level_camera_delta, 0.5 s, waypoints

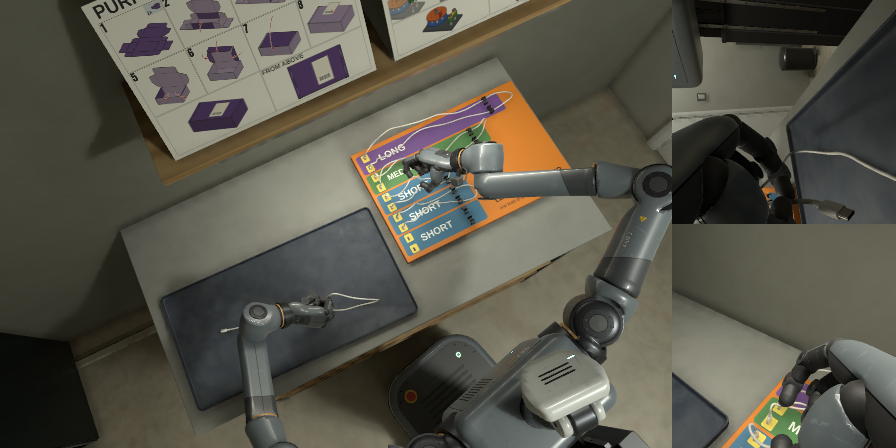R 141 1329 514, -37 87 -32, -65 0 76, 13, tips 17 26 107, 26 67 109, 6 44 75, -13 40 67. L -104 1411 214, 35 66 67, -89 2 45, 0, tips 18 -38 108, 24 -50 109, 6 -45 63, -14 -43 56. Base. Camera 1508, -5 96 29, 100 5 0

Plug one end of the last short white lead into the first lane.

R500499501500500499501t500500500i501500500m500500500r500500500 L480540530479502521500t501491496i499509494m500500500r500502501 B500500500
